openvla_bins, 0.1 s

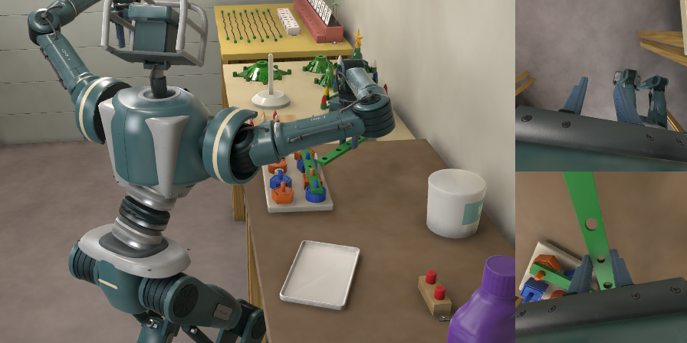R 255 -81 1870, 2 90 45, 78 27 -56, 28. L -411 -401 2115, 1 90 44, 83 24 -50, 40. Base. Camera 862, -1 -89 -45

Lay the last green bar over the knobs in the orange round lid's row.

113 127 122 128 116 121 1 128 128 128 128 128 128 93 128 128 128
